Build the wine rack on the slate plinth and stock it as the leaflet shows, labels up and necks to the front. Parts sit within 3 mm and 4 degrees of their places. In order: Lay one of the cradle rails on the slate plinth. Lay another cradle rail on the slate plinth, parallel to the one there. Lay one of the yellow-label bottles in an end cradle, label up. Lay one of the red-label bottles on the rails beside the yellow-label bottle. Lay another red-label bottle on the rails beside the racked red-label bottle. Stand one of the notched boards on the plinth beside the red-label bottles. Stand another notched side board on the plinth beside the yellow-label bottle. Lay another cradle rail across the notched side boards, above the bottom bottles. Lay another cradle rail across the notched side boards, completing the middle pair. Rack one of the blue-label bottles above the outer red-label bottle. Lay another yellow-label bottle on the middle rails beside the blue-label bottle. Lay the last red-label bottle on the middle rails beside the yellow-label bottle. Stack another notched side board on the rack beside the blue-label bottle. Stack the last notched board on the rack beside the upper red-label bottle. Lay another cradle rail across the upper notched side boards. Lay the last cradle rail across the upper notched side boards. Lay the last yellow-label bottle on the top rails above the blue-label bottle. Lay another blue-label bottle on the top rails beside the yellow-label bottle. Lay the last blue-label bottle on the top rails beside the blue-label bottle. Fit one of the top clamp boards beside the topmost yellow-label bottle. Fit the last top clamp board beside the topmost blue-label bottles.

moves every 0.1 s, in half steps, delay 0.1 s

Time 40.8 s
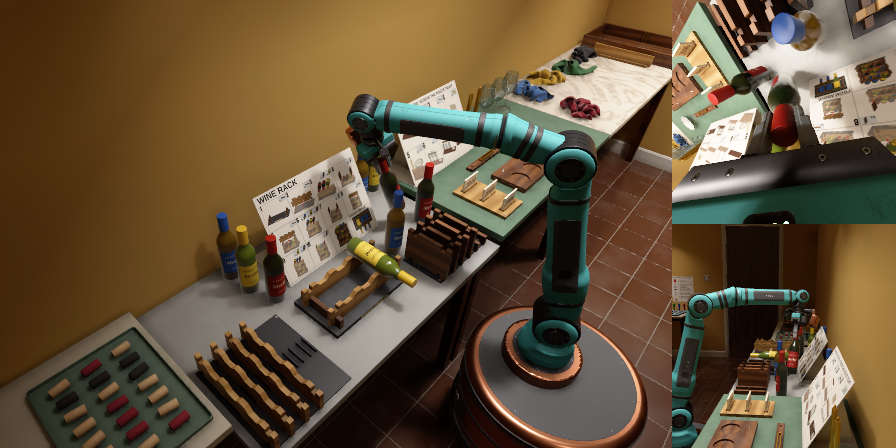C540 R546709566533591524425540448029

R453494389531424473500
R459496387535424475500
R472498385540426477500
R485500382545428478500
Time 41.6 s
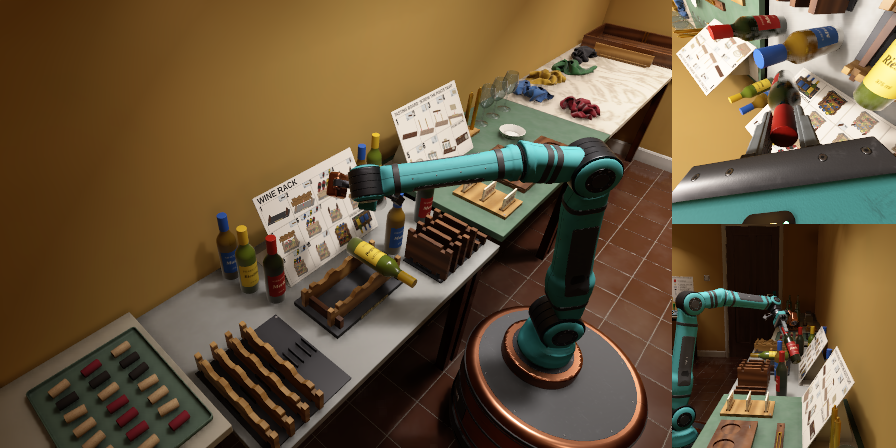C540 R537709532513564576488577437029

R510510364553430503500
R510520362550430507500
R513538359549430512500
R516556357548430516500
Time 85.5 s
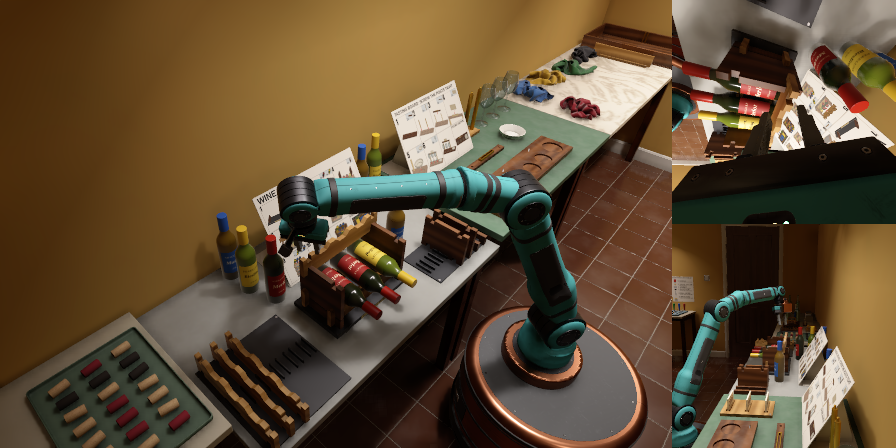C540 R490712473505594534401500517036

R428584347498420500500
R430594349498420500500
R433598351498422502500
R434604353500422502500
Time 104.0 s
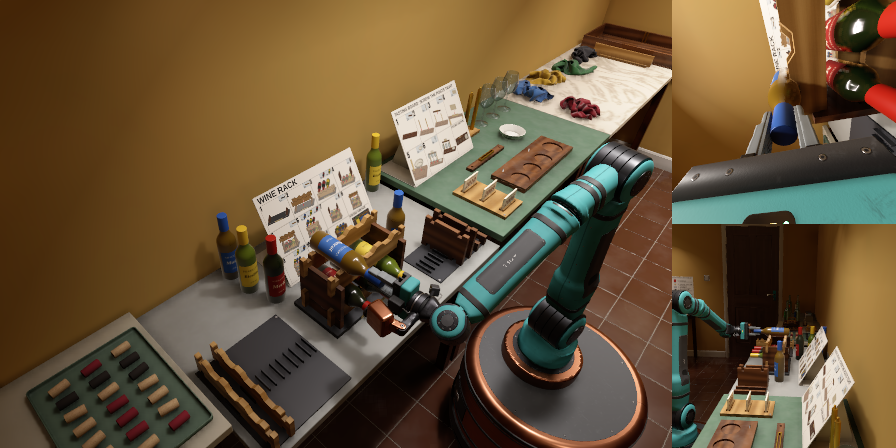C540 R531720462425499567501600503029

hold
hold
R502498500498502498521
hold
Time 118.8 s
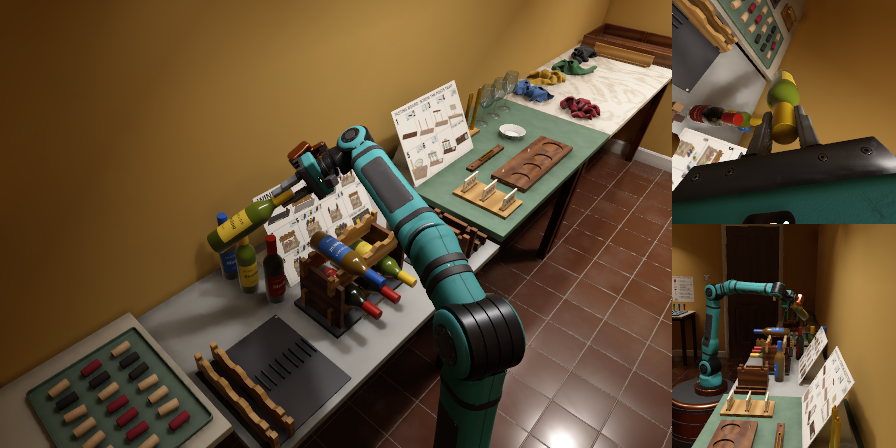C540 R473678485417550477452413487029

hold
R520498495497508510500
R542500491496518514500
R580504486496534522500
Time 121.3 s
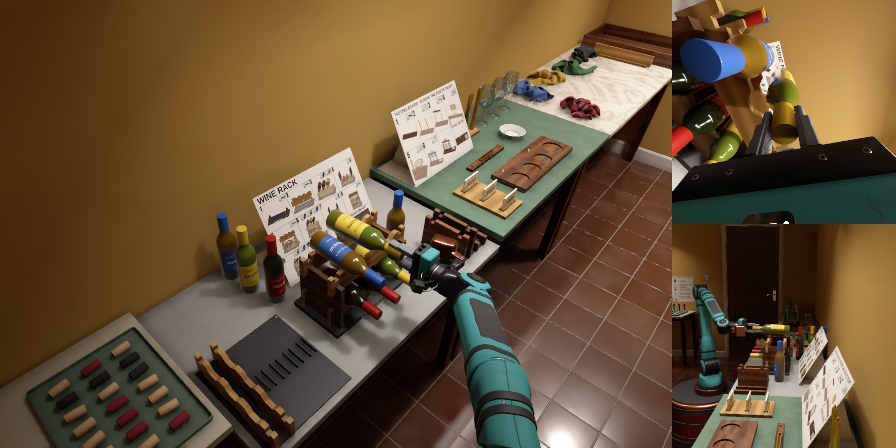C540 R544710477428502569500400503029

R504526490502510508500
R505532489501510508500
R502532493502508508500
R502532495
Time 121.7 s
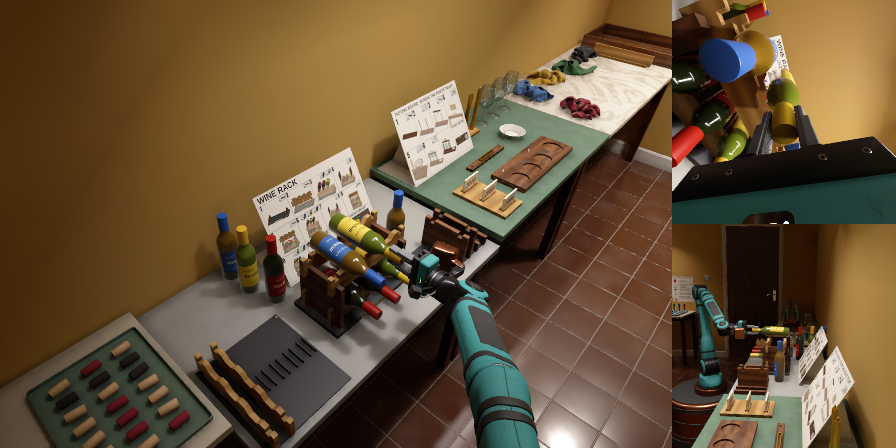C540 R545715476432502573502400504029

R501526497
R501522497
R501512497505500504500
hold
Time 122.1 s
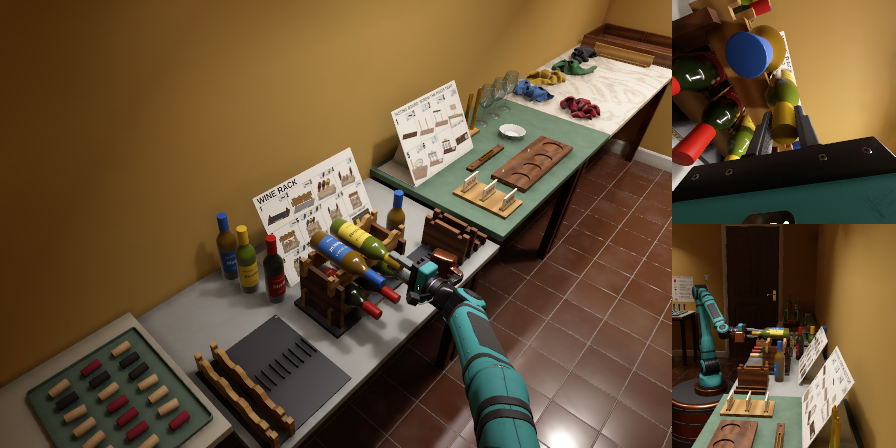C540 R545719476433500574504400504029

R501500498
hold
hold
R501500498499500497521
hold
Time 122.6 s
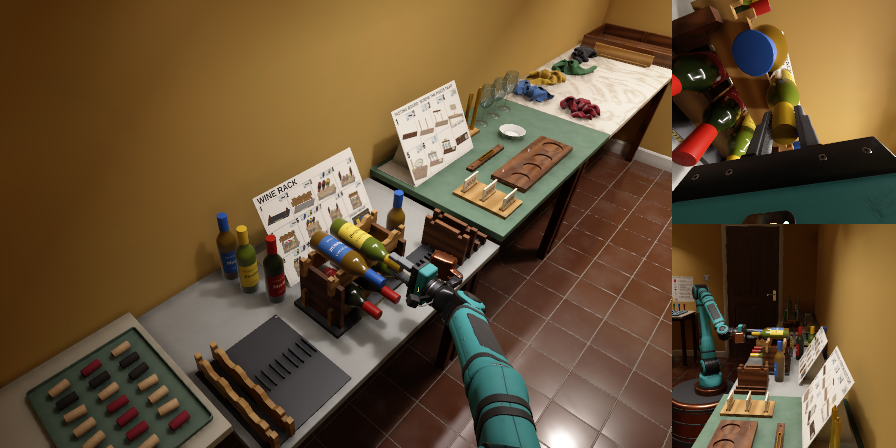C540 R545720476433499574504400503029

hold
hold
R510498490
R524498476
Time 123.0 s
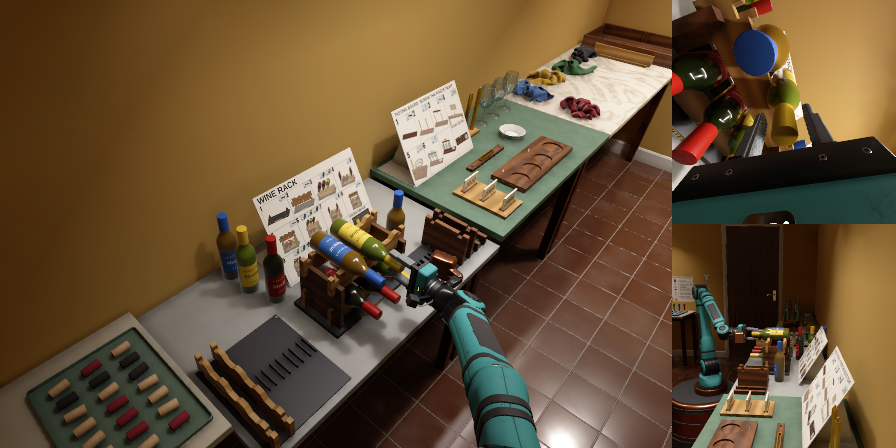C540 R545720476433500574503400503050

R539496460497496497500
R544496447493488493500
R536494444487472482500
R520492444477454471500
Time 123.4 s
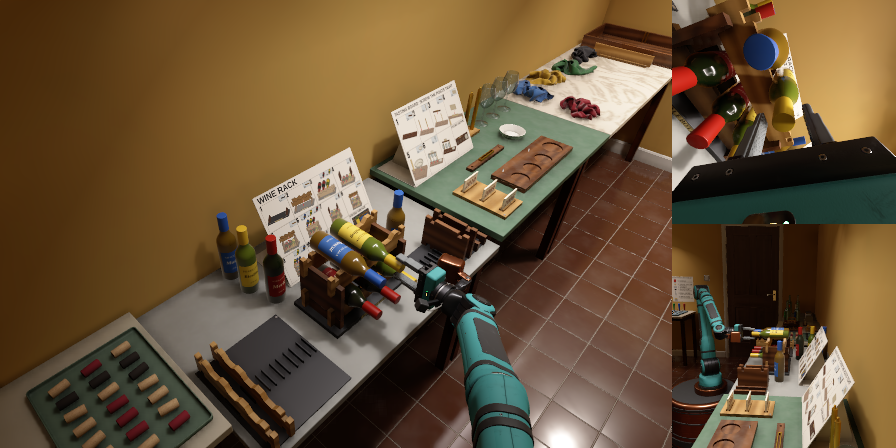C540 R550720469430504571500400505050

R506492446470436458500
R499490447466426448500
R497490448468420443500
R495486451472418438500
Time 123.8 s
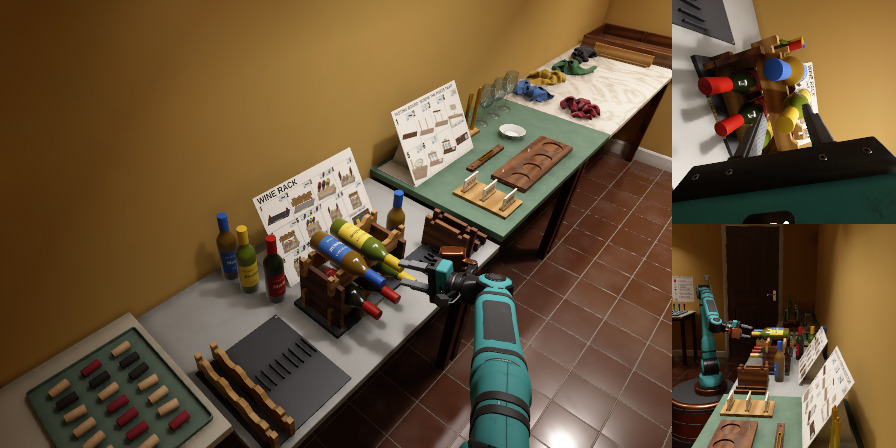C540 R550719463416526547479403514050

R491482457480416438506
R486476463487414436500
R477470474493412439500
R464462484501410441500
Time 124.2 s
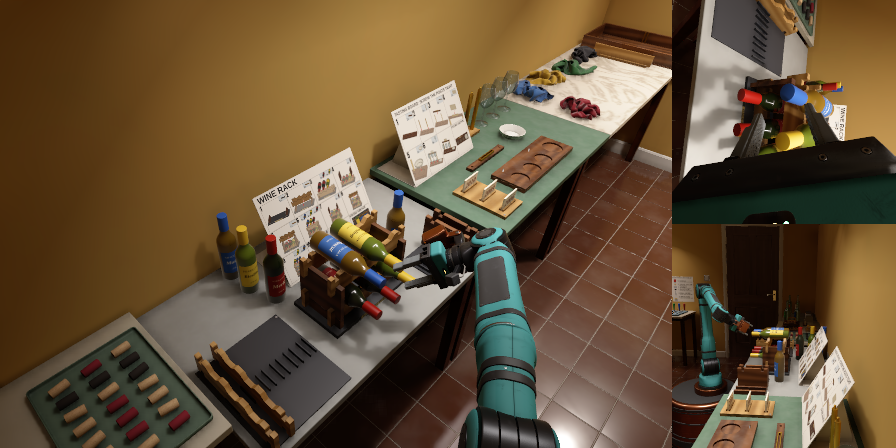C540 R548716457417556508445417508056

R444452502508408445500
R421438521514406450500
R403428538519406456500
R392420551524404461500
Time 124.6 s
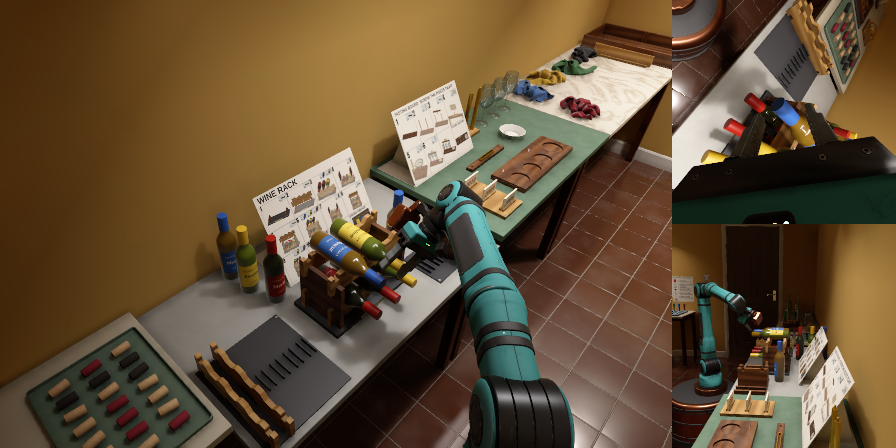C540 R539708458444579474427438469056

R390424555528406464500
R389436556530404469500
R388454555532404474500
R382474555534404480500
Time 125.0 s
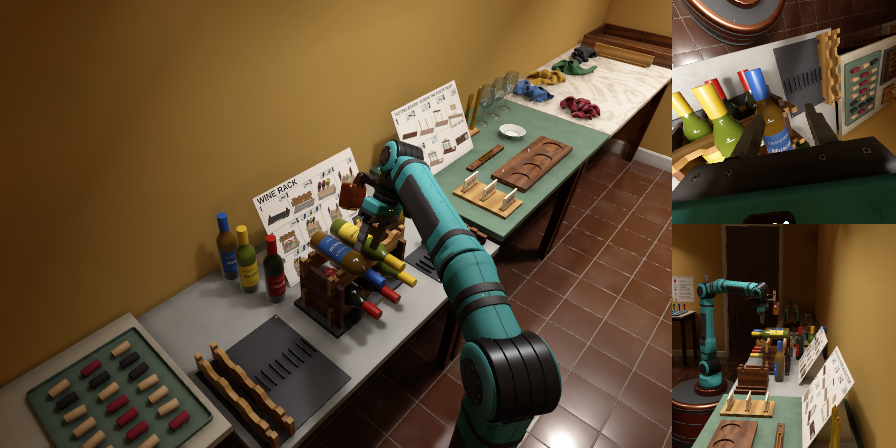C540 R525699465471590466440456434056

R378492556534402485500
R373506556533402489500
R369518559531400495500
R363528560529400500500
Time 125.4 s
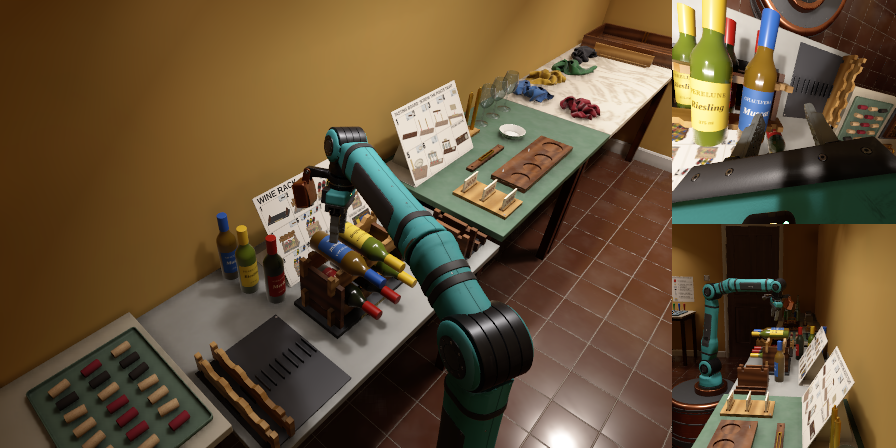C540 R507698474495596474478473406056

R360536562527400504500
R356542561526400507500
R356544560525400508500
R360546558524404512500
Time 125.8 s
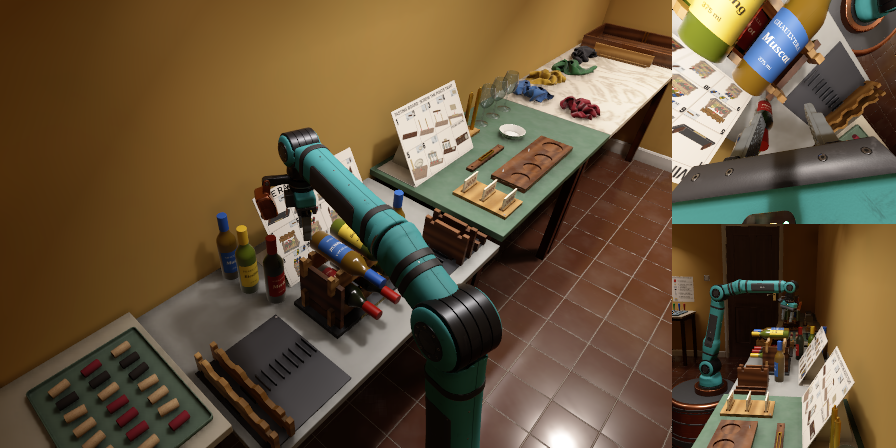C540 R486704484504599487528487405056

R375546550519416511500
R401540539514434512500
R434530526509454508500
R463518514
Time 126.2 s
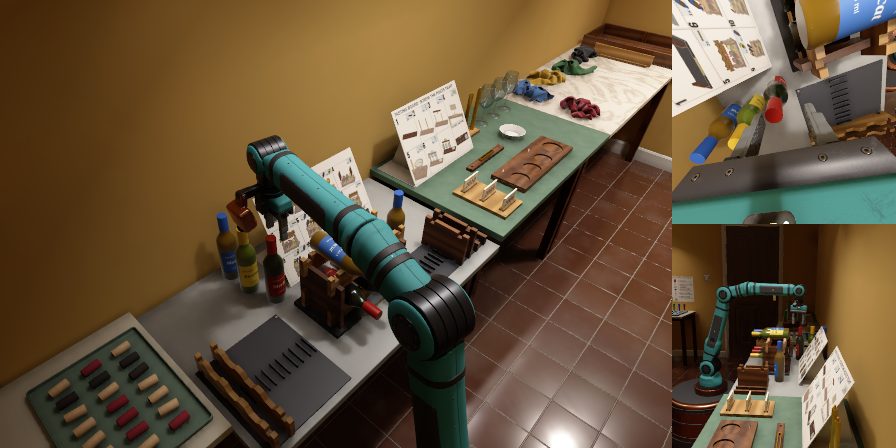C540 R468710491502600498566497425056

hold
hold
hold
hold
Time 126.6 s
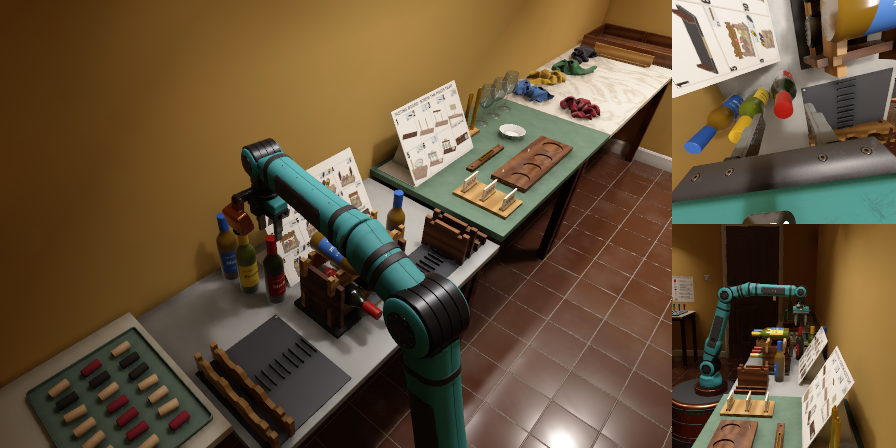C540 R465712493501600500572499430056

R500520497
R499544499
R499570499
R499582499
R501572499
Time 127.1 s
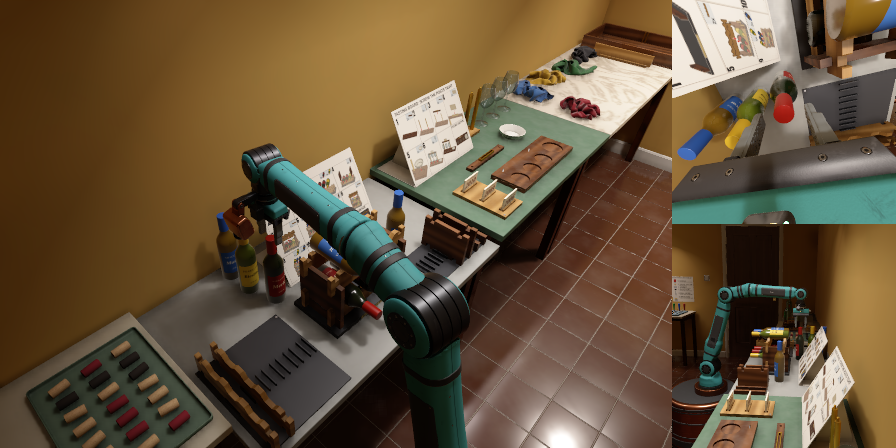C540 R465717493501600500572499430056

R501554499501500501460
R501530499501500501460
R501514499501500501460
R500506497500500500471
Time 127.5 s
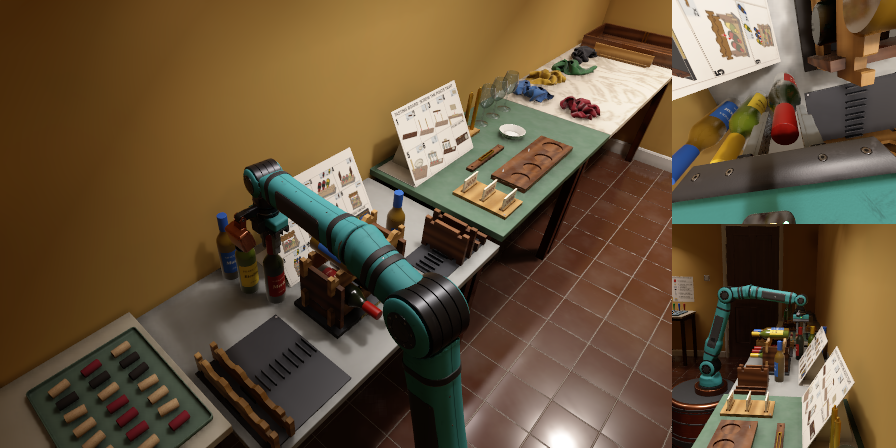C540 R465727493500600500571500430029

R499502499
R500484497
R501460499
R501424499
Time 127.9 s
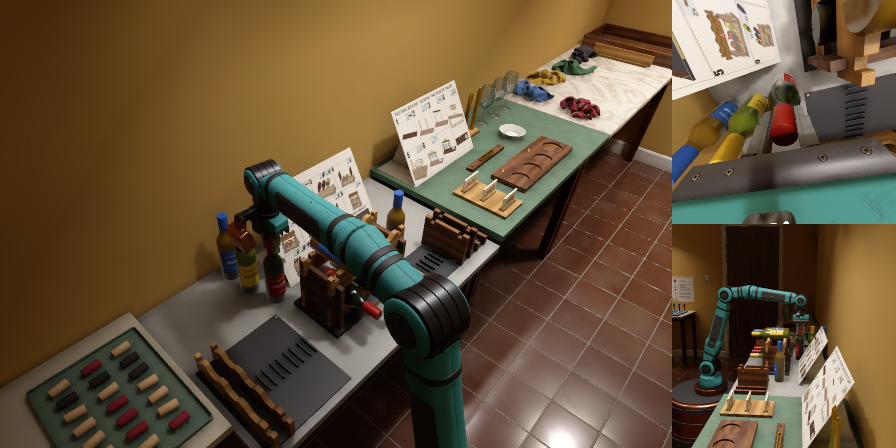C540 R465727493500600500571500430029

R503394497500504500500
R507394493497518497500
R511418486492536494500
R517442480486554489500
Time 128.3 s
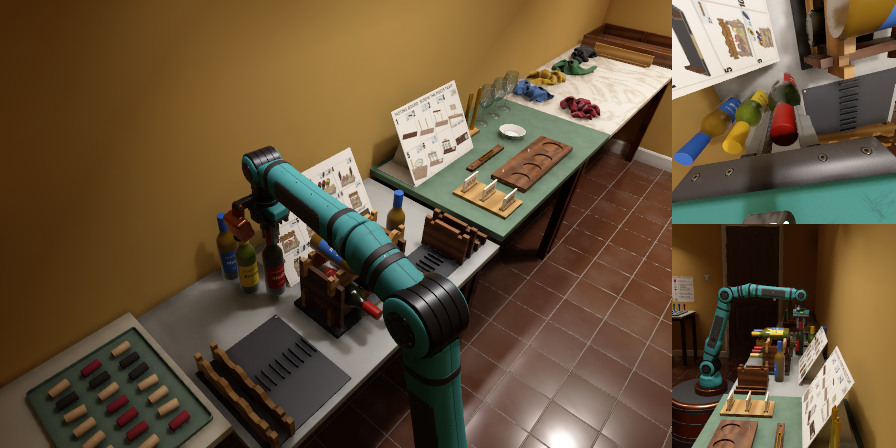C540 R465714492501600498569498427029

R520460475479568487500
R522466472475578486500
R524470470473582487500
R525472470472584490500
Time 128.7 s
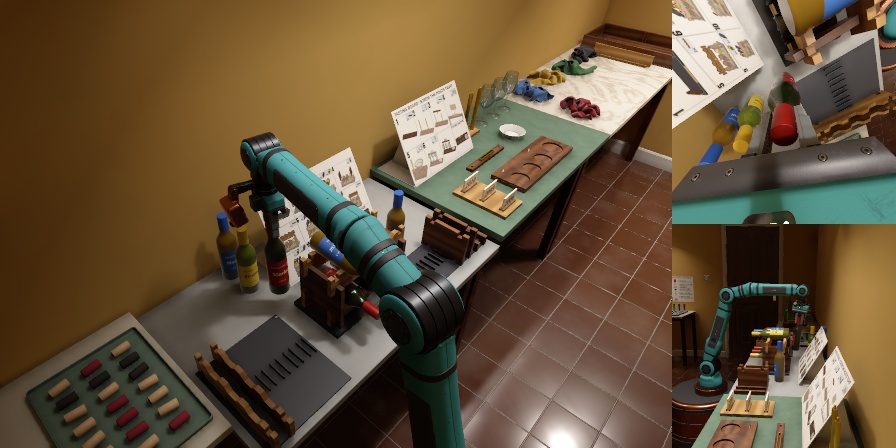C540 R467709489505599488546487412029

R524474471471584493500
R524476471470584496500
R524474473470584499500
R527474473470584503500
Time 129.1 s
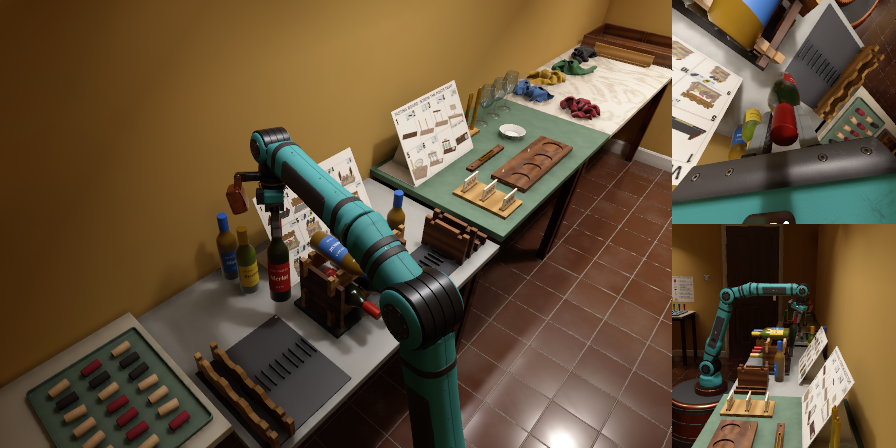C540 R470706485500596472505472404029

R531474476470584506500
R535472480471584509500
R544470486470582513500
R560466493470582516500
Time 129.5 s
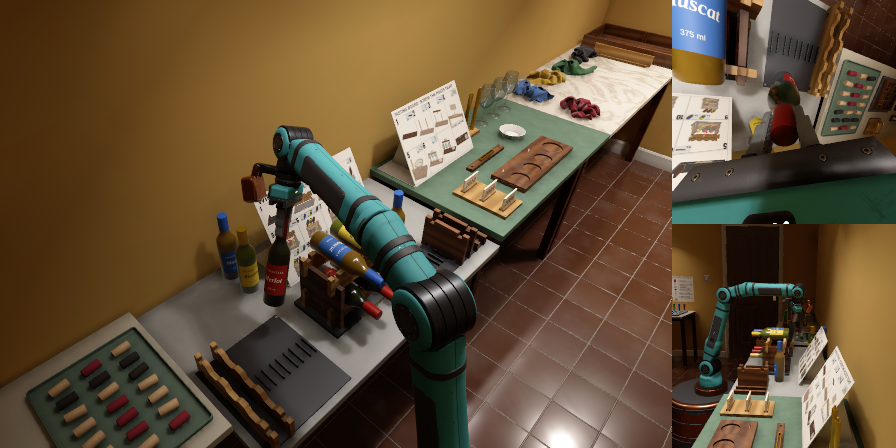C540 R474703482483590461466457416029

R579458499470582520500
R594450504472580526500
R605440506472578532500
R605438506472574537500
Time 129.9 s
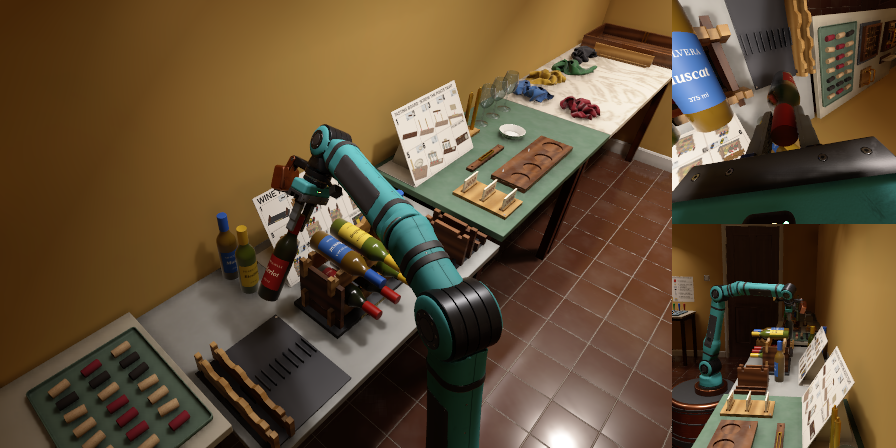C540 R484698481457581461441442444029

R603438507475572541500
R602444508478572545500
R603452510483572547500
R606462510487572549500
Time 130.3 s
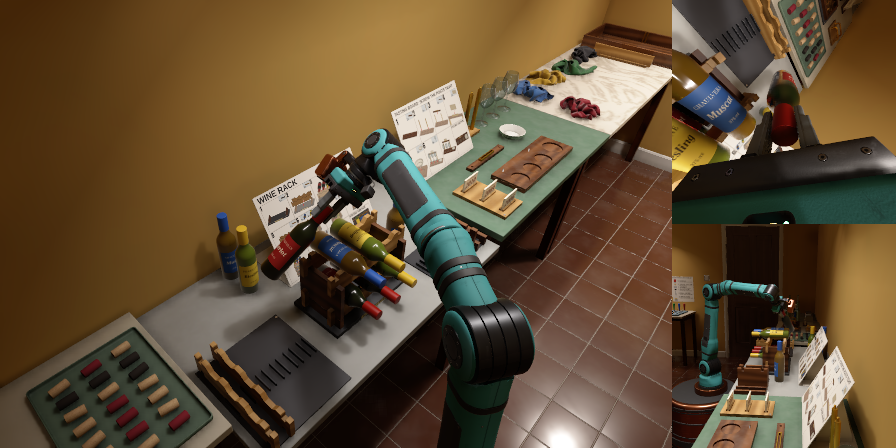C540 R501689483426563477440422480029

R613474512492572550500
R619488514499572551500
R627502515504572549500
R636518517508574548500
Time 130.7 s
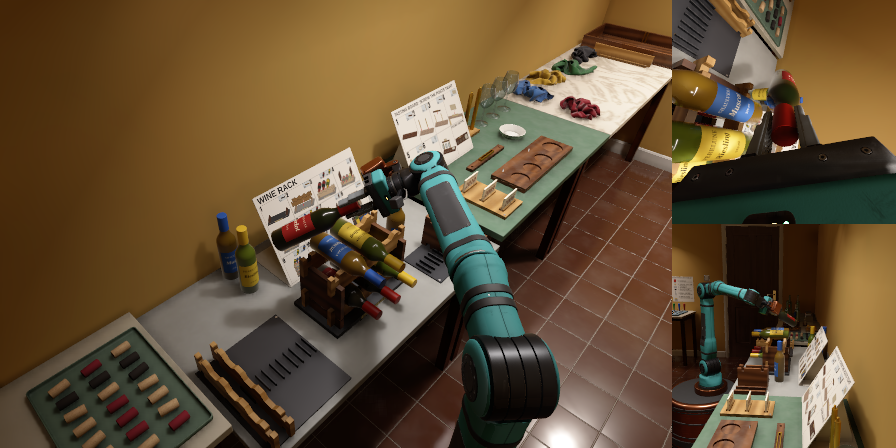C540 R515686485410545502455410500029

R642534519513574547500
R648552519517574546500
R649570518518572543500
R639588515520566535500
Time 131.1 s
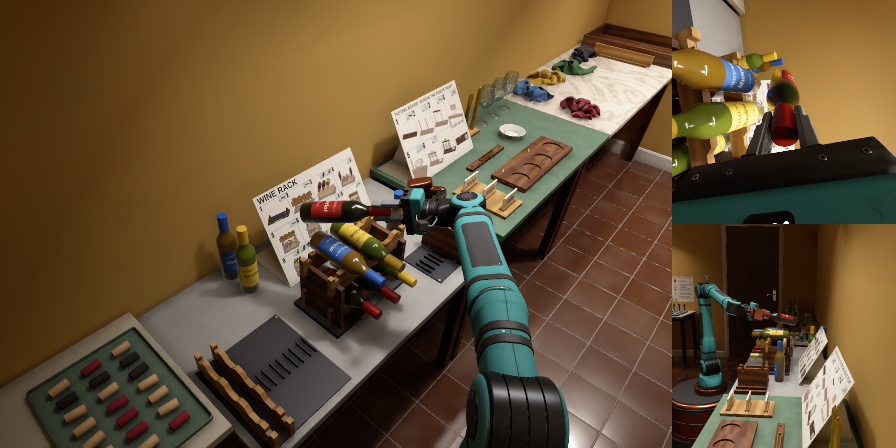C540 R535690489410522538480402508029

R620600511519556529500
R586596508515538519500
R551582504510522513500
R524554502507510507500
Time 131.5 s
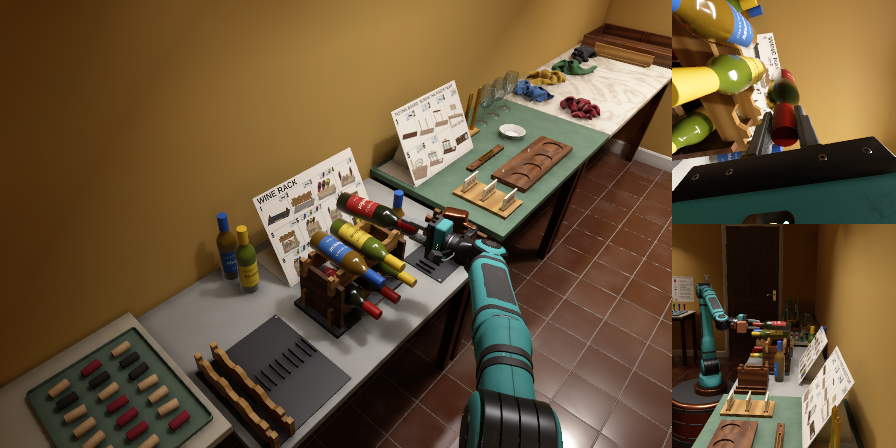C540 R554703491425504566497400503029

hold
hold
hold
hold
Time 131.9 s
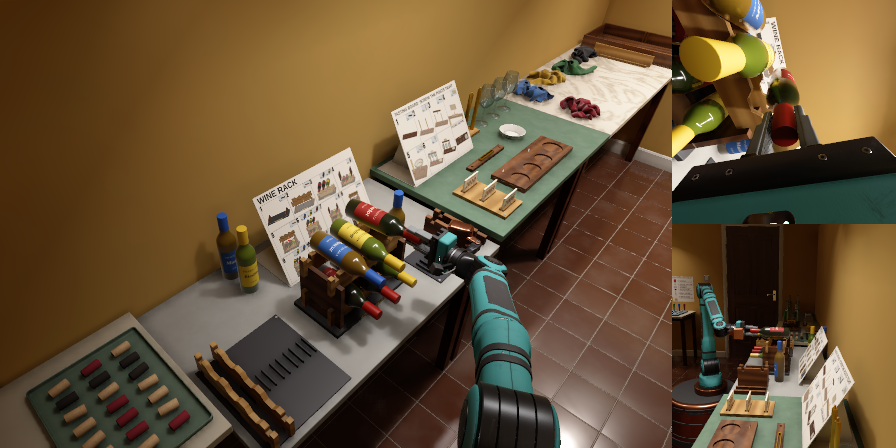C540 R557711492428502569498400502029

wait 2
R500492497506500506500
R500498494506502509500
R500508492504506510500
R502520490501510510500
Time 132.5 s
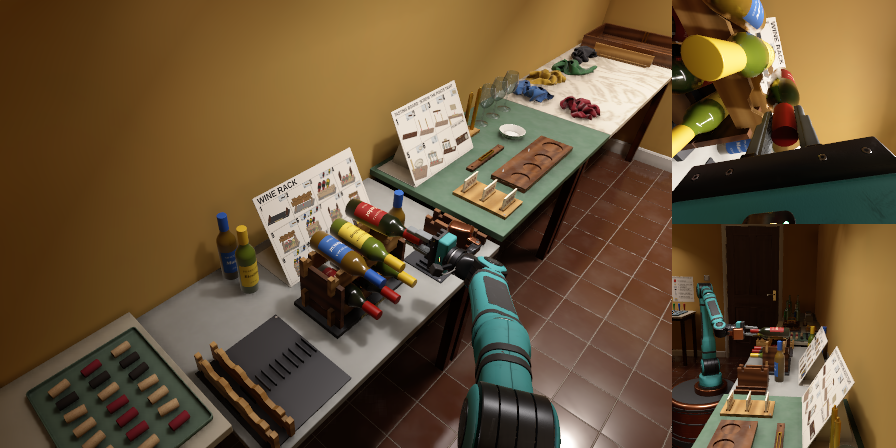C540 R557711492428501570499400501029

R502528488500512510500
R501530491499512509500
R500534491
R499530496
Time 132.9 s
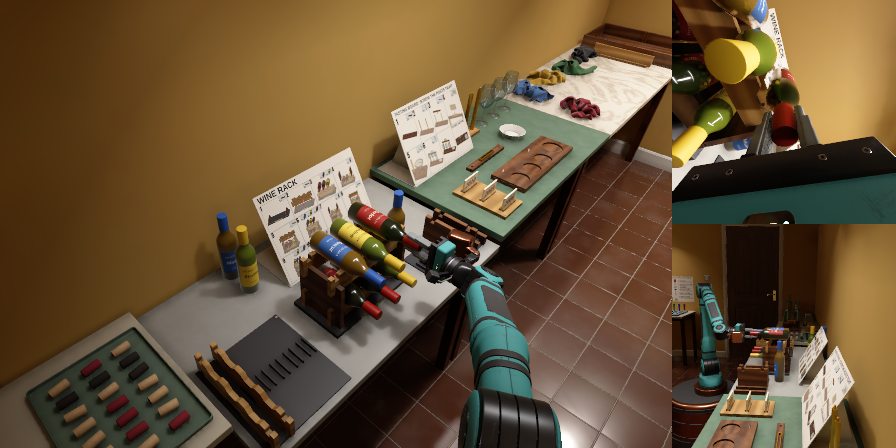C540 R558716490433501575503400503029

R499526496
R500516497
R500508497
hold
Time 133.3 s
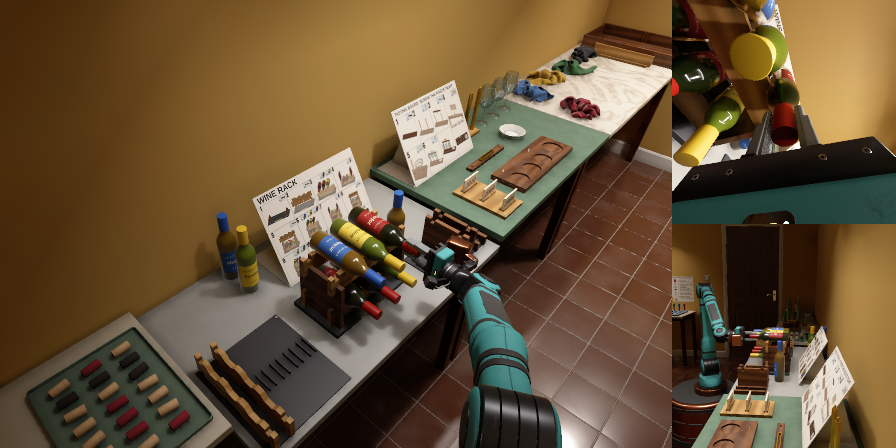C540 R558720490434499575504400502029

R499500497
hold
hold
R501496498505500504500
hold
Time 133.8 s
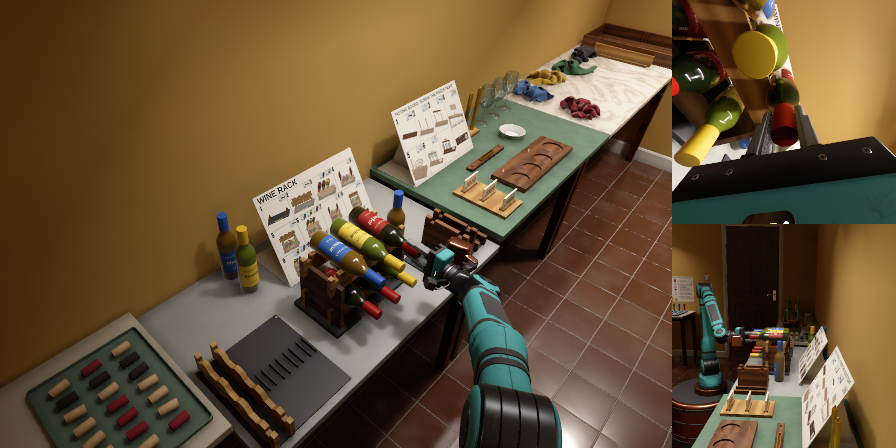C540 R558720490434499575504400502029

hold
hold
R501496498503500503500
hold
hold
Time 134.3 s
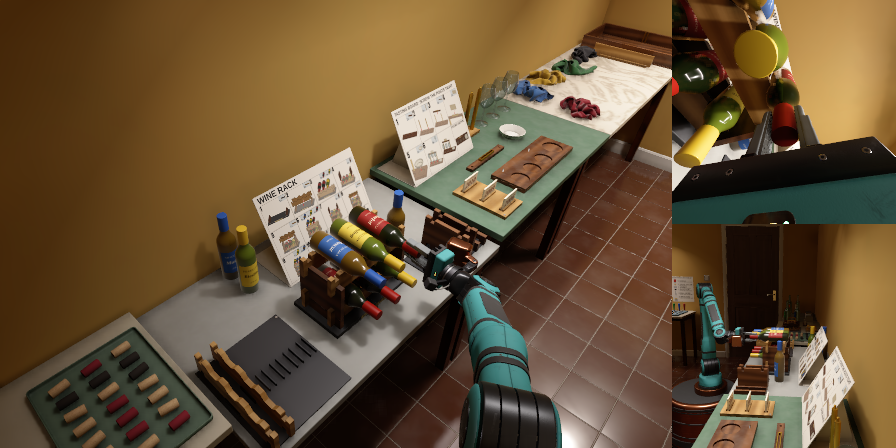C540 R558720490434498575505400501029

hold
R500494498503500503500
R500496498500500500521
hold
hold
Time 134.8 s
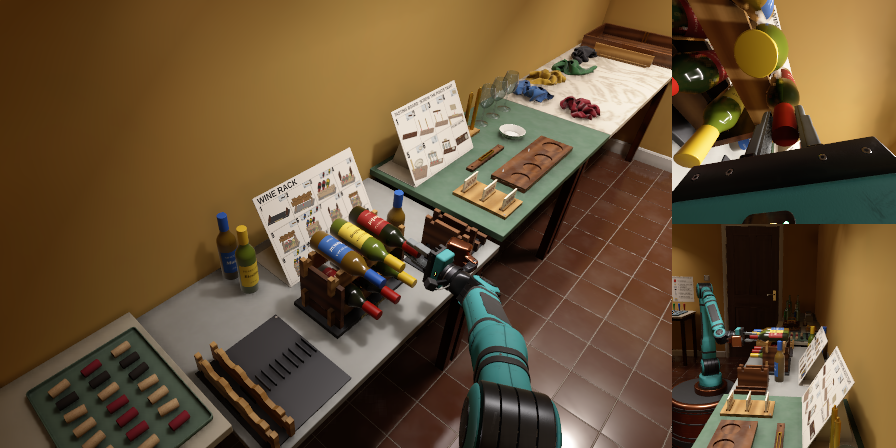C540 R558720490434497575505400501041

hold
R507500490499500498500
R520500474497500495500
R536500463496496493500
R551498457493490490500
